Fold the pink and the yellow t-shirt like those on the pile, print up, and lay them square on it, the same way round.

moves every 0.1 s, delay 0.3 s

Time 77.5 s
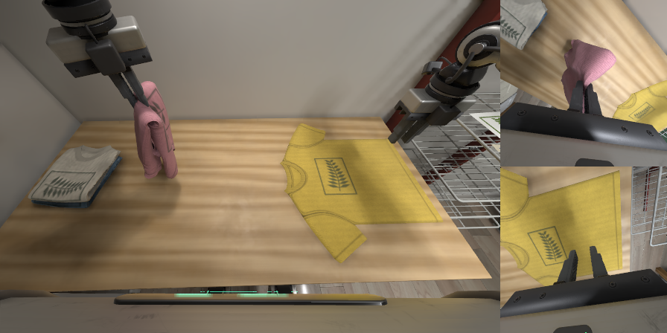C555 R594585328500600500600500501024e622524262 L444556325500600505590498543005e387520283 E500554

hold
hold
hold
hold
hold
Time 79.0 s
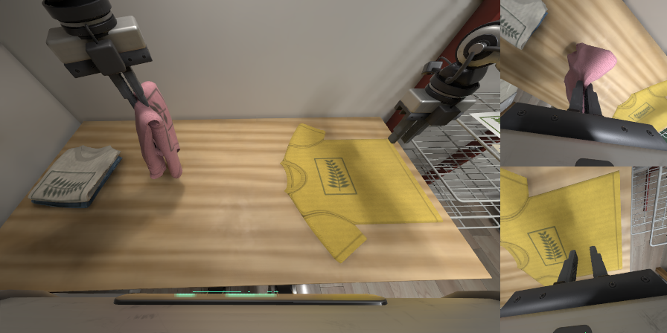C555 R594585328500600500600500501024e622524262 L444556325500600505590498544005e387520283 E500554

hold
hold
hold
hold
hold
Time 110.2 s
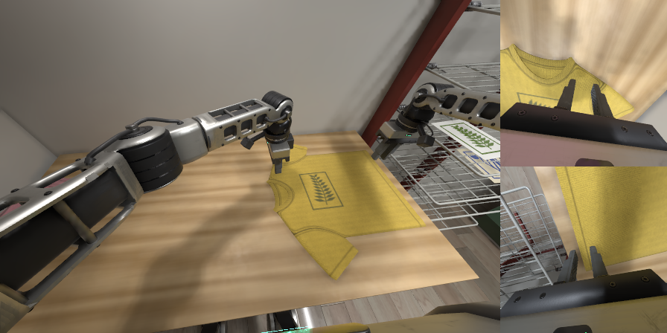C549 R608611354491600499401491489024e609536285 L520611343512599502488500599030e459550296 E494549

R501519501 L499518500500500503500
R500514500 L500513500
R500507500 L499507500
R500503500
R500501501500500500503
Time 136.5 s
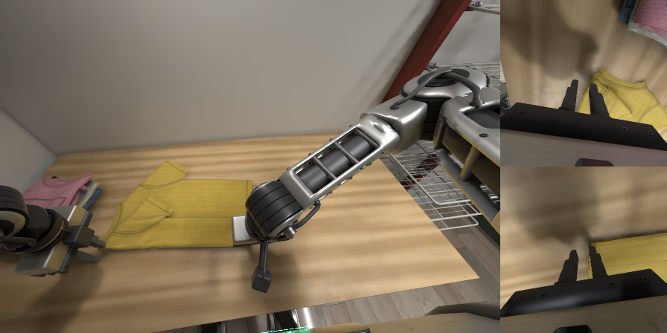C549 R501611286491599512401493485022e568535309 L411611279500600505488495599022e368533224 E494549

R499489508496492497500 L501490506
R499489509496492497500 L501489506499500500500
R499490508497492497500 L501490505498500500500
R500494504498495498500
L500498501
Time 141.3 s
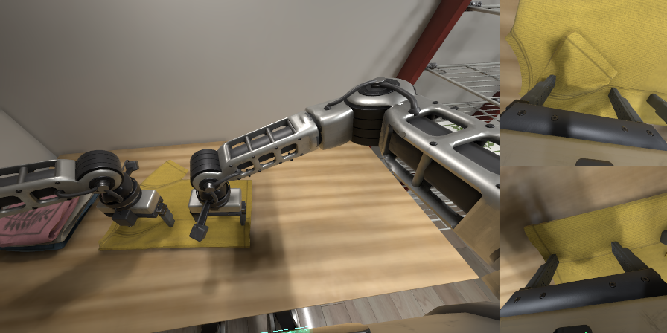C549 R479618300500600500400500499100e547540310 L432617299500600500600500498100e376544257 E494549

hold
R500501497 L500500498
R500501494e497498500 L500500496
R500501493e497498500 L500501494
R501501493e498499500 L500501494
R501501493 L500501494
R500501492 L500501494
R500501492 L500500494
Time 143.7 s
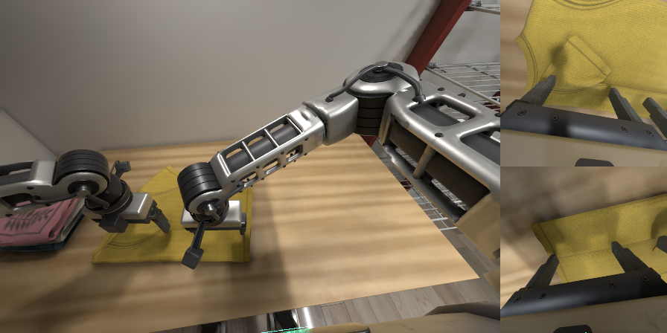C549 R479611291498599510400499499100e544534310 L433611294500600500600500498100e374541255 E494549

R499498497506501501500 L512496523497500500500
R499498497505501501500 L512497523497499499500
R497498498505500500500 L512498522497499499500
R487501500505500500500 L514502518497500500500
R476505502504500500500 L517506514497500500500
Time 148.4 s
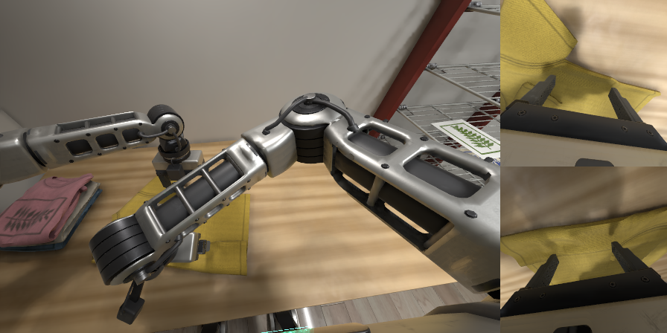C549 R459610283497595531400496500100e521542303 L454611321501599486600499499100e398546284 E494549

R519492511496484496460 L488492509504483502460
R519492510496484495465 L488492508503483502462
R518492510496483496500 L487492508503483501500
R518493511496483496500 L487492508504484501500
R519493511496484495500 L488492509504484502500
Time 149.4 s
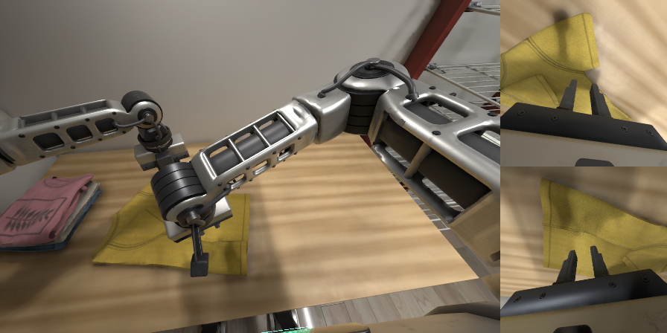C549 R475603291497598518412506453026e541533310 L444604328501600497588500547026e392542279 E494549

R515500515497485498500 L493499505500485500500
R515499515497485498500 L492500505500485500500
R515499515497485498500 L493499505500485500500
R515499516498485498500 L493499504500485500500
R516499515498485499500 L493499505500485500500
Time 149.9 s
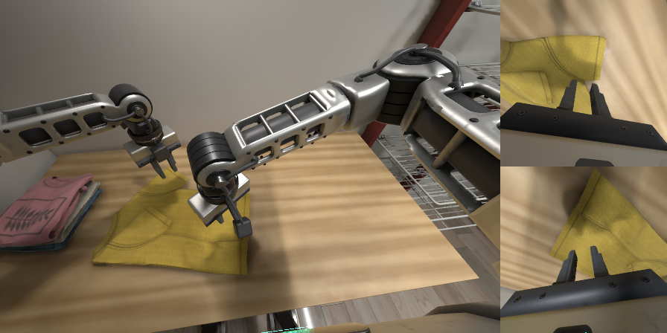C549 R484601298498599511430506429026e554530311 L439602331500600500570500572026e390541278 E494549

R515499515497485499500 L493500505500485500500
R515499515497485498500 L493500504500485500500
R515499515497485498500 L492499504500485500500
R516499515497484499500 L492499505500485500500
R514499514498485499500 L494499505500486500500
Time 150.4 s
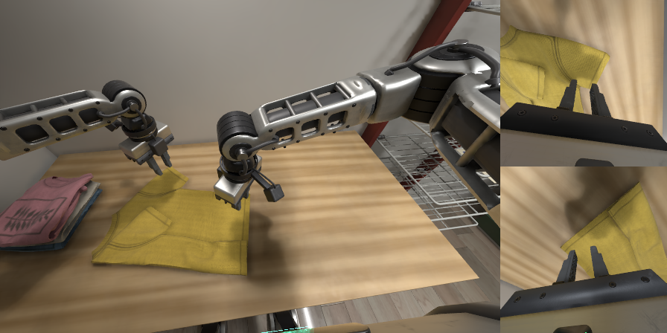C549 R493600307498600505453503412026e564529310 L435601334500600500546500589026e390541278 E494549

R509500509499491499500 L496500503500492500500
hold
hold
hold
R500498500e500495500 L500497500
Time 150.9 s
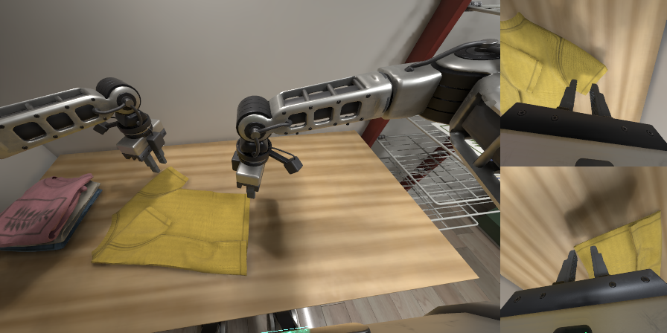C549 R500600314500600500476500403026e570528309 L431601336500600500523500597026e389541277 E494549

R500491500e499488500 L500491500e500489501
R499483500e499483500 L500482500e500482501
R499477500e500480500 L501477499e500480500
R500476500e501478500 L501476500e500478500
R501479500e501479500 L500479500e500478500
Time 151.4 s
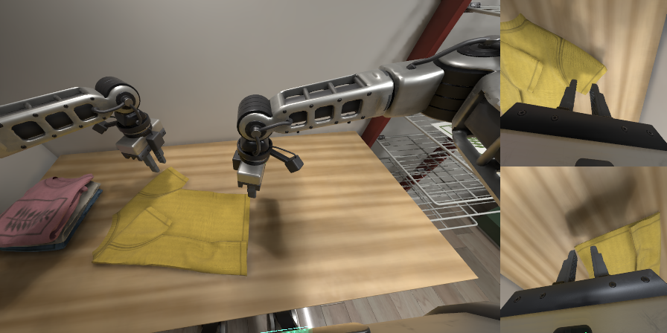C549 R501599314500600500477500403026e571527308 L431600336500600500523500597026e389540277 E494549

R500485500e500481500 L500485500e501481500
R500493500e499489500 L500493500e500489499
hold
L500501500
hold
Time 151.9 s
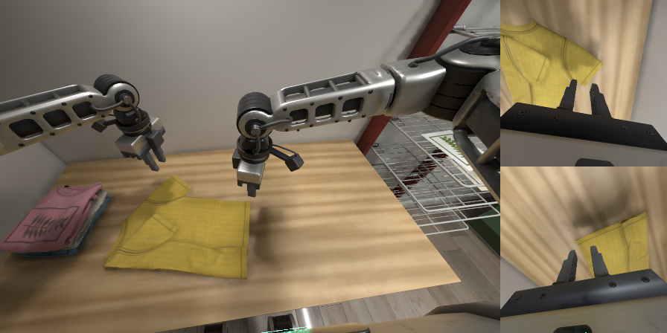C549 R500599314500600500477500403026e570526309 L431600336500600500523500597026e389539278 E494549

hold
R496512502500497500500 L498512507498497500508
R492525505500494500500 L496524514496494501500
R491531506500494500500 L496530517496493501500
R491530505500494500500 L496528518497493501500
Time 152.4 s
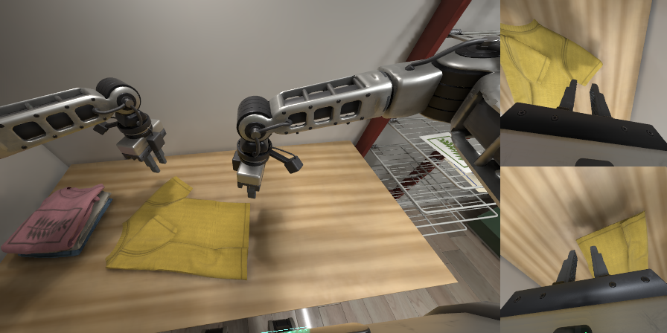C549 R500600314500600500477500403026e570528309 L431601336500600500523500597026e389540278 E494549

R491529504500493500500 L495527517497493501500
R491530505500493501500 L496528516497494501500
R495533503 L498532510498496500500
R498532501500499500500 L499532503
R499520500 L499520500
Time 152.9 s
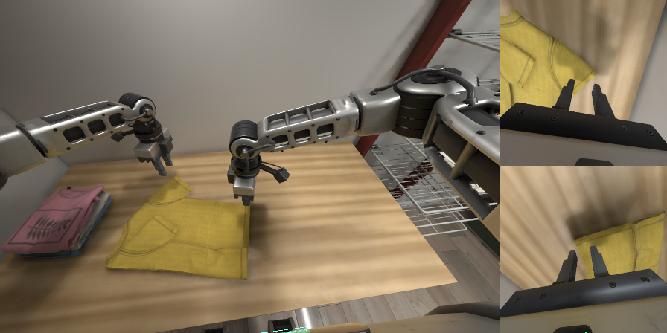C549 R496615317500600500489500401026e563537310 L429616345499600493511507599034e400547285 E494549

R500506500
L500500500
hold
hold
hold
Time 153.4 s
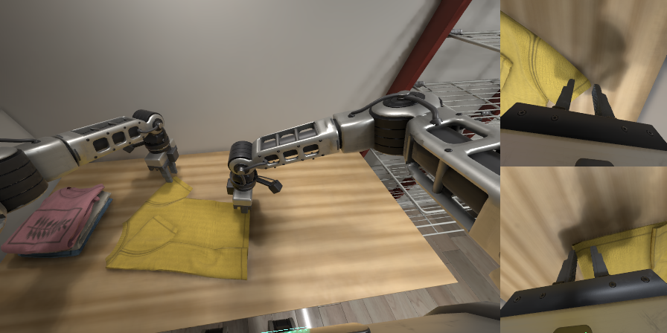C549 R494628317500600500492500400026e560544309 L429628347500600491507509599034e406553287 E494549

hold
R500499500
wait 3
R500504500 L500504500
R500508500 L501509499
R500510500 L502511499
R500509500 L502509500
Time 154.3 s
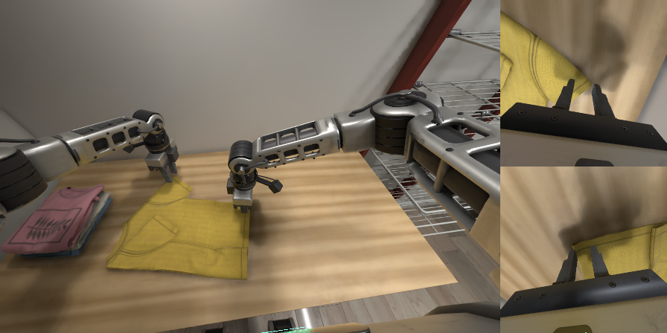C549 R494628318500600500492500400026e560544309 L429628347500600491507509599034e406553287 E494549

R500506500 L501505500
hold
hold
hold
hold
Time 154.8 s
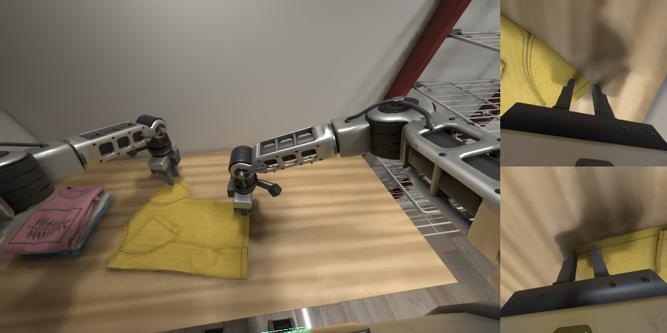C549 R494632318500600500492500400026e559547309 L429632347499600491508509599033e407555287 E494549

R500501500
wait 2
R500501499500500500497 L500502498498500500497
R500501498 L500502496497500500500
R500501498500500500497 L500502495497500501497
R500501497 L499502495497500501500
R500501497500500500497 L499502495496500500497
R500501498 L499502495496500500500
R500501499500500500497 L500502496497500500497
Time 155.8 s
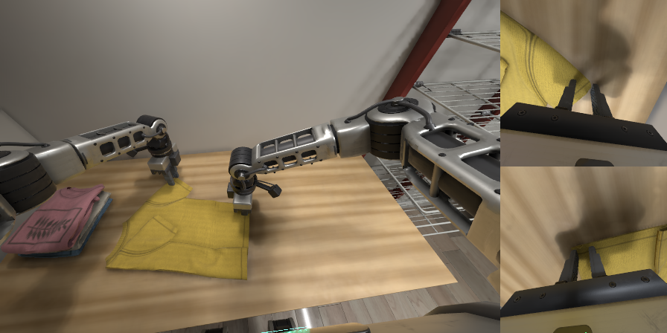C549 R494632317500600500492500400021e559547309 L429632346499599489507511599028e408555288 E494549

hold
R500501500500500500497 L500502498499500500497
hold
R500501500500500500497 L500502499500500500497
hold
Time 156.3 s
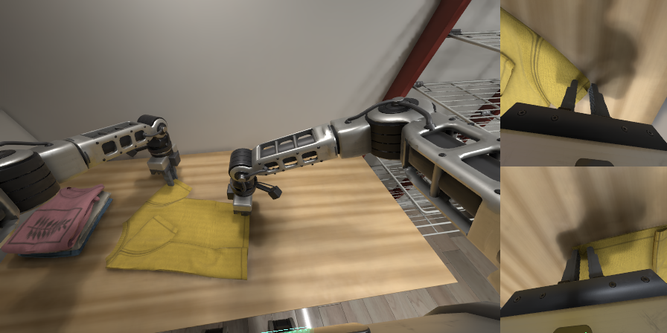C549 R494632316500600500492500400015e559547309 L429632345499599485507515599023e409555288 E494549

R500501500500500500497 L500502499499500500497
hold
R500501501500500500497 L500502499500500500497
hold
R500501500 L500501500499500500497
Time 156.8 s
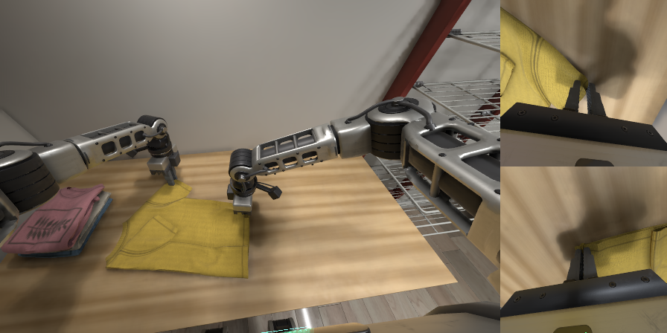C549 R494632316500600500492500400003e559547309 L429632345499599485507515599014e409555288 E494549

L500501500499500500500
L500501500500500500497
R500501500499500500508
hold
R500501500500500500500
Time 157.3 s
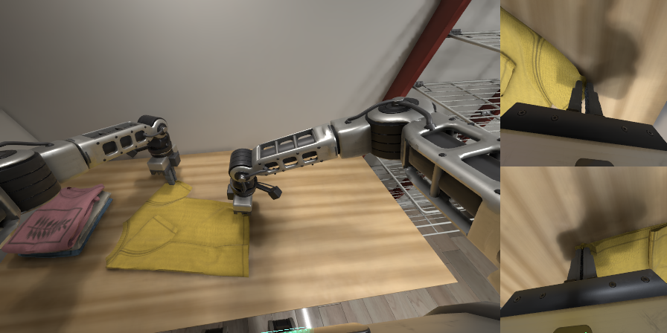C549 R494632316500600500492500400002e559547309 L429632345499599484507516598007e409555288 E494549

hold
R500501500500500500506
L500501499
L500500497
hold
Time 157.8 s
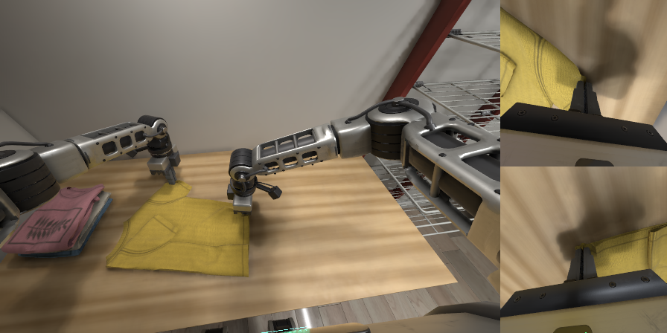C549 R494632316500600500492500400003e559547309 L429632345499599484507516598003e409555288 E494549

hold
hold
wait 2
R500498499502500500500 L500494499502500500500
R500496499503500500500 L500488498503500500500
R500495499504500499500 L499485498504500500500
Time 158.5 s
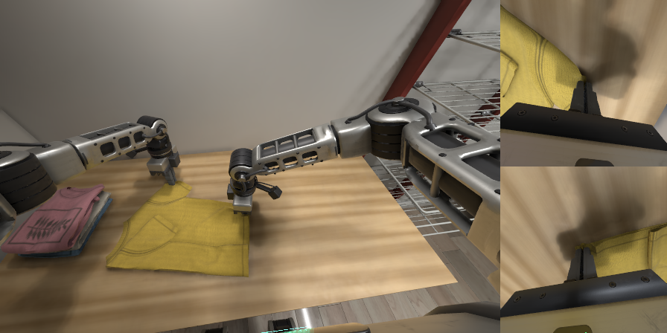C549 R494632316500600500492500400003e559547309 L429632344499599484507516598003e408555288 E494549

R500496500504500499500 L500485498504500500500
R499496499504500500500 L500486496504500499500
R499495499504500500500 L500486494503500499500
R500495499504500500500 L500486494503500500500
R500496498504500500500 L500487494504500500500
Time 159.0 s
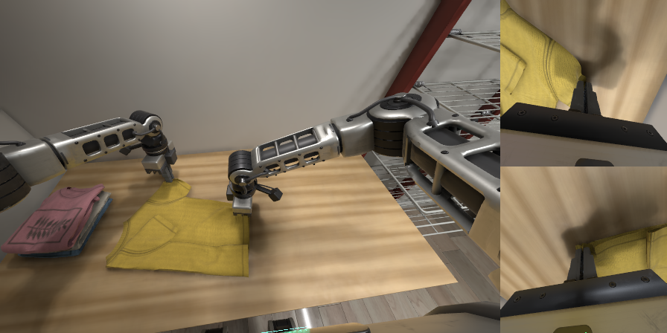C549 R494630315501600506492506400003e559545309 L429625342499600491508509599003e402552285 E494549

R500497498504500500500 L499488492504500500500
R500497497504500499500e497495501 L499488490503500499500
R500496497504500499500e496495501 L499489489503500499500
R499496498504500500500e497496501 L499489489504500500500
R500497497504500500500 L499490488504500500500
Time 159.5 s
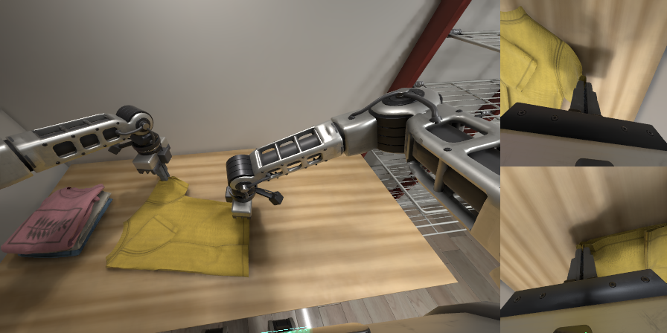C549 R494628314501599514492514401003e559543309 L428618339499600498508502600003e394548280 E494549

R500497497504500500500 L499490487503500500500
R500497496504500499500 L499491487503500499500
R500497496504500499500 L499491487503500499500
R499497496504500500500 L499493485504500500500
R499498497504500500500 L500494484504500500500
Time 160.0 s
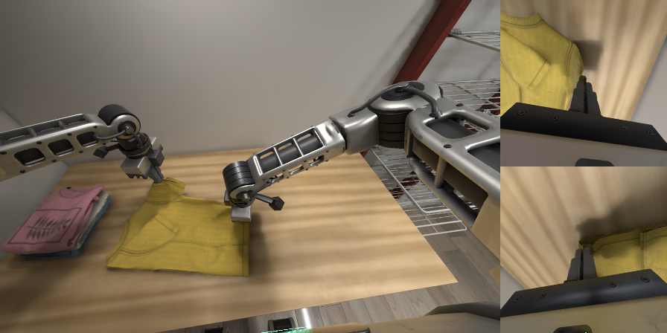C549 R494625313501598521492521403003e558541310 L428612332500600505508495600003e386545273 E494549

R500498496504500500500 L499494484503500500500
R500498496504500500500 L499494484503500500500
R500498496504500499500 L499496484503500499500
R500499496504500499500 L499497483504500499500
R499499496504500500500 L499498483504500500500
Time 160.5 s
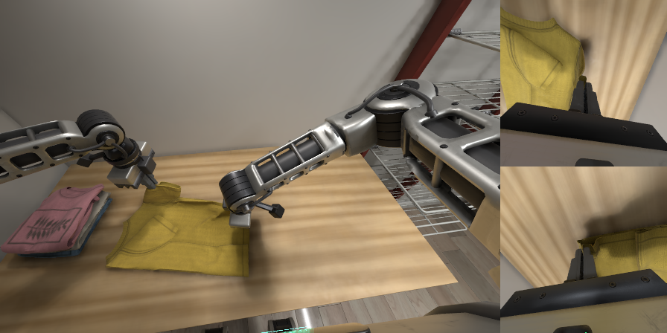C549 R494624310502596529492529405003e556541310 L427608324500599512508488599003e380543265 E494549

R499499495504500500500 L499498483503500500500
R500499495504500500500 L499499483503500500500e492495484
R500500495504500500500 L499500483504500500500e492495483
R500500495504500499500 L499501483504500499500e493497482
R500500496504500499500 L498502483503500499500e494496483
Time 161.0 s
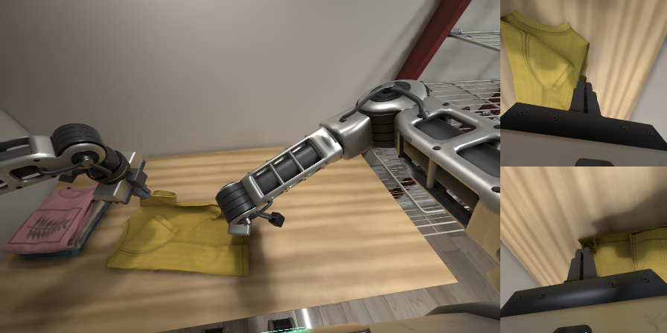C549 R493623308503594535493535407003e554541310 L427607315501598518507482598003e375542256 E494549

R500500496504500500500 L498502484503500500500
R499501496504500500500 L499503484504500500500
R499501496504500500500 L500505483504500500500
R500501496504500500500 L499505484503500500500
R500501496504500499500 L499505486503500499500
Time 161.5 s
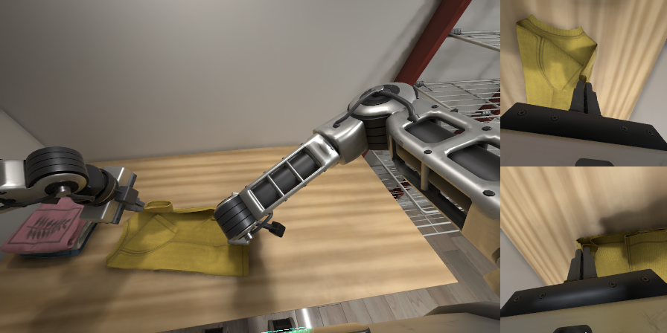C549 R493623306503590543493543410003e551542310 L426607305502597526507474596003e371540246 E494549

R500502496504500499500 L499507486504500499500
R500502496504500500500 L499508486504500500500
R500501497504500500500 L499508487504500500500
R500502497504500499500 L499508488503500500500
R499503497504500500500 L499509488503500500500
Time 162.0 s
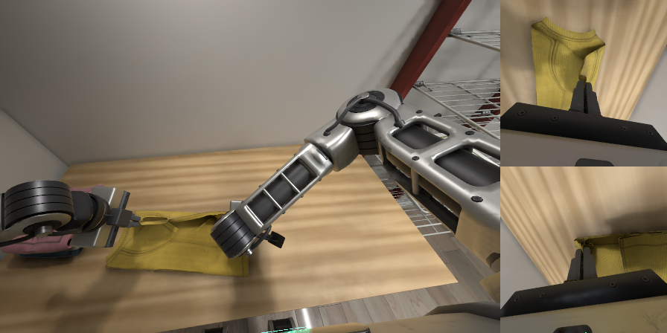C549 R493624304504587549493549413003e547544309 L425610297503595532507468594003e369539237 E494549

R499502497504500500500 L500510489504500499500
R500502497504500500500 L499511489504500499500
R500504497 L499515489
R500506497 L499521488
R500506498 L499524491
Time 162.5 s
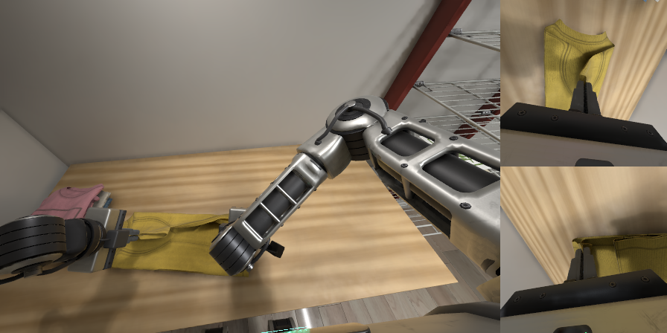C549 R493625302504583556493556418003e543546308 L425616290503592539507461592003e368538231 E494549

R500506499 L500523494
L500515497
hold
hold
hold
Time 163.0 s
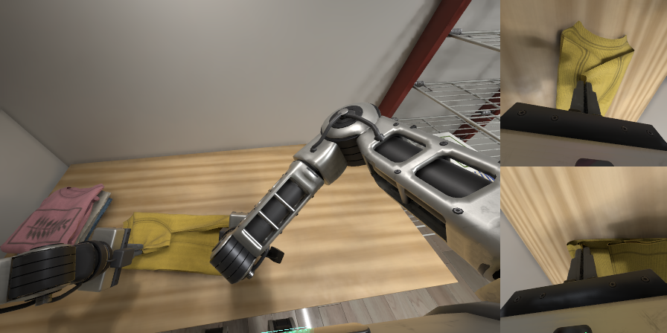C549 R493628301504582557493557418003e542549308 L425627285503591540507460591003e369541231 E494549

R500500499498500500500 L500500504
R500499498497500500500 L501500508
R500499499497500500500 L501500506
hold
hold
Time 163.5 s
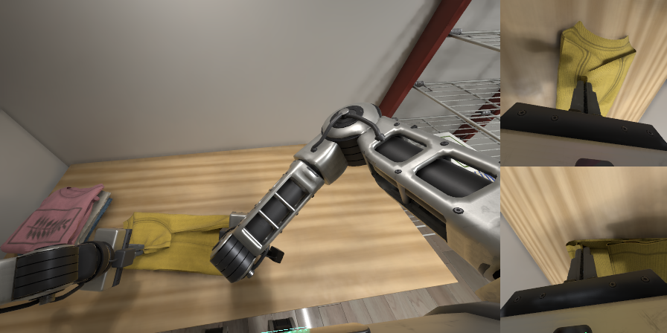C549 R493628300504583556493556417003e542549308 L425627286503591540507460591003e369542231 E494549

hold
R500500500500500500520 L500500500499500501519
R500499500498500500500 L499500500498500501500
R500499497492500500500 L499500498494500500500
R500500494487500501500 L500500495491500500500
R499501493486500501500 L500500493490500501500
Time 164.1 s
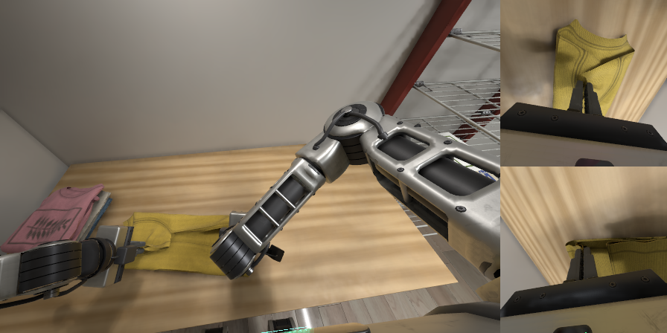C549 R493628300504584554493554416004e543548308 L425627287503592540507460591006e369542233 E494549

R499501493487500501500 L500501493490500501500
R499501494488500501500e510494502 L499501493491500501500
R500501494489500501500e509496501 L499501493491500501500
R500501493489500501500 L500501494491500500500
R500501492489500501500 L500501493491500500500
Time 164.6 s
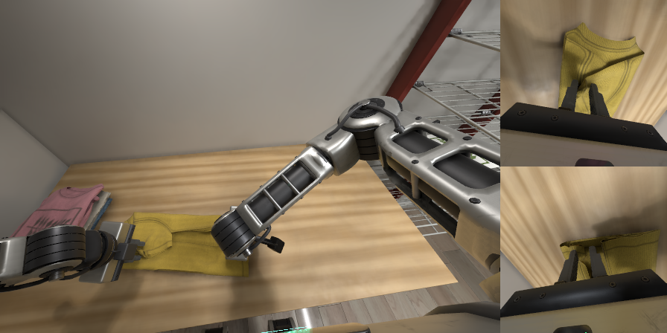C549 R493628298503593537493538408023e549547309 L424627285502596527507473596022e369543235 E494549

R499500491489500501500 L499501491490500501500
R499500489488500501500 L499500489490500501500
R499500488488500501500 L499500488490500501500
R499499488490499500500 L499499488490500501500
R500494491494497500500 L500495494494501500500
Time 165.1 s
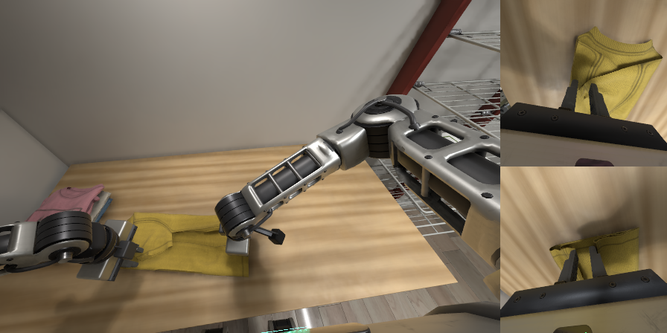C549 R492628293501599515492515401023e554546309 L424628280501600508507492599022e370544239 E494549

R500490496498496500500 L500491501498502500500
R500488497499495500500 L500488504500503500500
R500488497500494500500 L500487505500503500500
R500487498500494500500 L500488505500503500500
R500487498500494500500 L501488505500503500500e499494503
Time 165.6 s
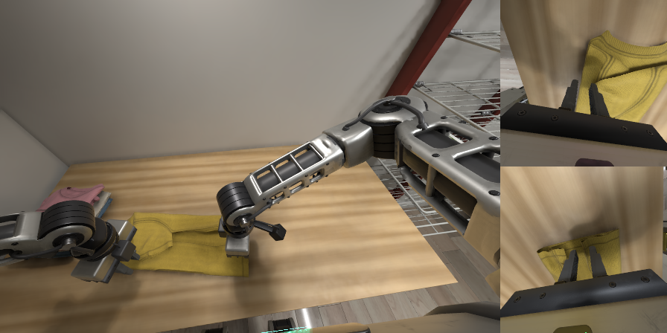C549 R492626288500600500496500400023e556546309 L424626277499600495509505599022e370543240 E494549

R500488498500495500500 L500488505500503500500
R500489498500495500500 L500489504500503500500
R500493498 L500493502
hold
R500500500
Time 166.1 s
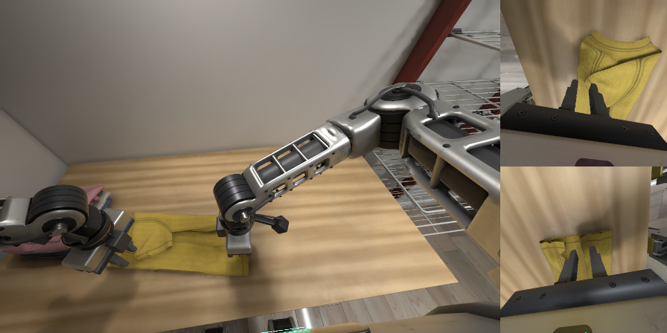C549 R492619287500600500506500400023e557541310 L424619279499600495514505599022e370540241 E494549

hold
B499500500
B490500500
B476500500
B463500500
B460500500
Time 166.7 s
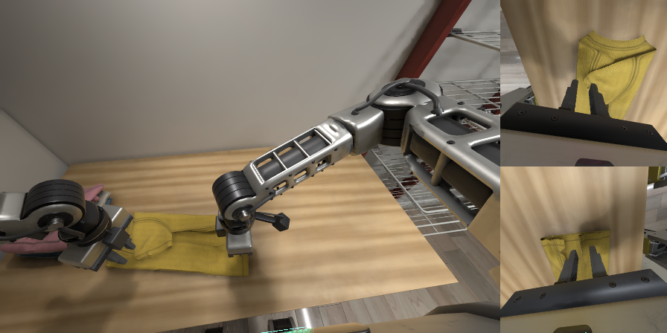C549 R492617286500600500509500400023e557540310 L424617280499600495516505599022e370540241 E494549

B468500500
B484500500
hold
L500501502
hold
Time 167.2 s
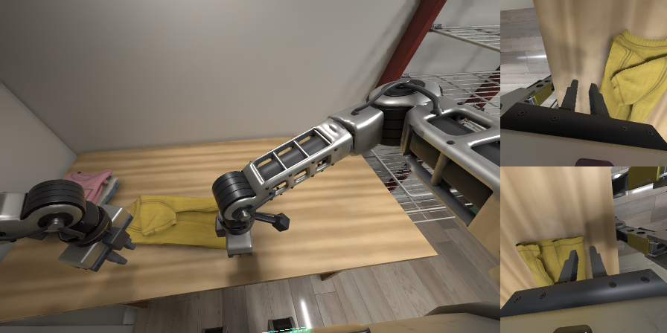C549 R492617287500600500509500400023e557540311 L424617280499600495516505599022e370540242 E494549

hold
hold
hold
R500500501500494500512 L508499511501505500512
R500499501500488500500 L517497522501509500500
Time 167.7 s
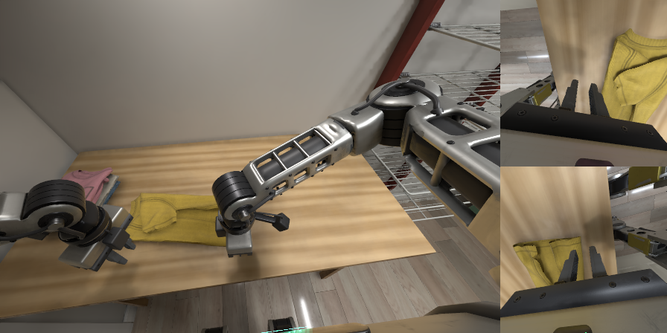C549 R492617286500600500509500400023e557540310 L424617280499600495516505599022e370540241 E494549

R500499502500485500500 L520497527501511500500
R500499502500485500500 L520497526501511499500
R500499501500486500500 L520497525501511499500
R501499501500486500500 L520496525502510500500
R501499502500485500500 L520496526502510500500
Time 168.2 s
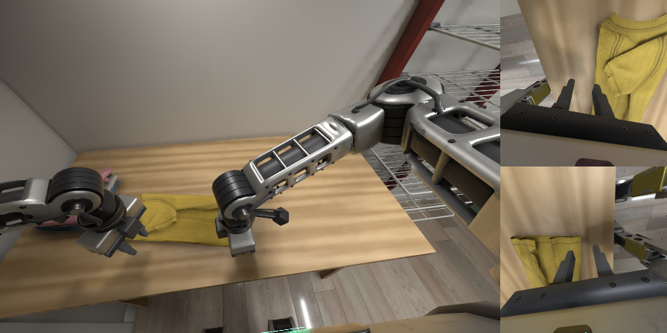C549 R492617287500600500524500403035e557539310 L430616287499600496527504596034e373543250 E494549

R501499502500486500500 L519497526501511499500
R500500502500486500500 L519497526501511499500
R500500502500486500500 L520497524502511500500e517500524
R500500502500486500500 L519499519501512500500e517499522
R500500502501487501500 L518500513500514501500
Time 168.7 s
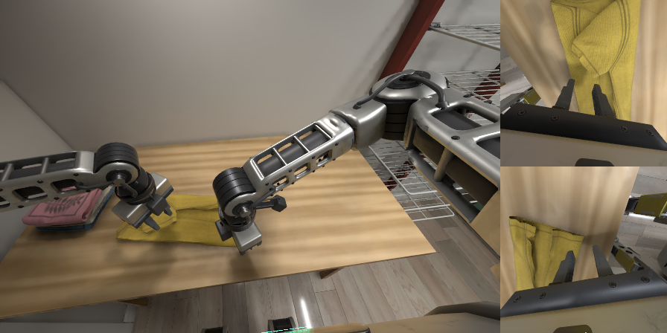C549 R492616288500600500550500413035e557537310 L441614302499600498546502589034e381546265 E494549

R500501502501487501500 L518501510500514501500
R501501501500487501500 L518501510500514501500
R500501502500487501500 L518501510500515501500
R500501502501487502500 L518501510500515501500
R500501502501488502500 L518501510499514501500
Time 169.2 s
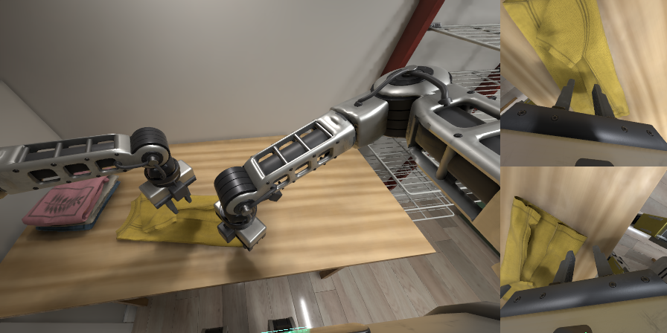C549 R492616289499600501569501427035e557536310 L450614311498600499564501576034e390546277 E494549

R501501501500488501500 L518500510499514501500
R500501501500487501500 L518500511500515501500
R500501502501487501500 L518501511500515501500
R500501502501487501500 L519501510500514501500
R500501501500487501500 L519501510500514501500
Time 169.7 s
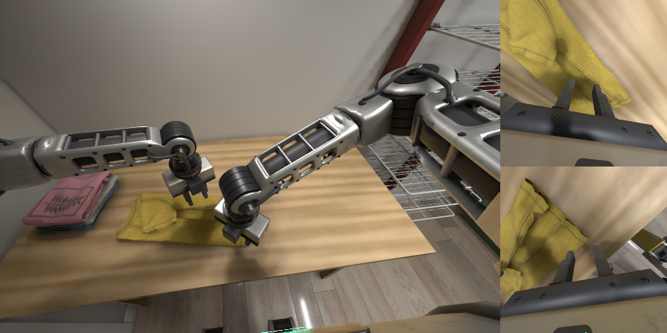C549 R492617290496600501584504446035e558535310 L460614316496600499583504556034e400547285 E494549

R500501501500487501500 L518501511500514501500
R500502502501488502500 L519502510500514501500
R500505502501490502500e502499500 L523506506500513502500
R500508501500491502500e501500500 L527511502499512502500
R500510501501492502500 L529514501499512502500
